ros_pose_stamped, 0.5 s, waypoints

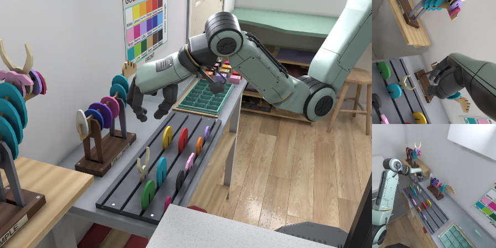R 602 306 184, 23 -28 -93, 92 38 12, 16, tips 19 39 149, 30 73 150, 8 73 150, -13 48 80. Base. Camera 343 1002 580, 21 -84 -50, -97 -26 3
pose: {position: {x: 0.6016, y: 0.3065, z: 0.1843}, orientation: {x: 0.553, y: 0.813, z: -0.049, w: 0.178}}
gripper: {position: 0.0155}
thumb: {thumb_x: 0.0191, thumb_y: 0.0385, thumb_z: 0.1489}
index: {index_x: 0.0304, index_y: 0.0729, index_z: 0.1503}
middle: {middle_x: 0.0084, middle_y: 0.0734, middle_z: 0.1500}
ring: {ring_x: -0.0134, ring_y: 0.0481, ring_z: 0.0798}
base: {forward: 0.0000, left: 0.0000, turn_left: 0.000}

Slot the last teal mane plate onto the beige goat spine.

pose: {position: {x: 0.5697, y: 0.3468, z: 0.0935}, orientation: {x: 0.714, y: 0.676, z: -0.077, w: 0.166}}
gripper: {position: 0.0157}
thumb: {thumb_x: 0.0192, thumb_y: 0.0380, thumb_z: 0.1488}
middle: {middle_x: 0.0084, middle_y: 0.0736, middle_z: 0.1500}
ring: {ring_x: -0.0133, ring_y: 0.0481, ring_z: 0.0799}
base: {forward: 0.0001, left: 0.0000, turn_left: 0.000}
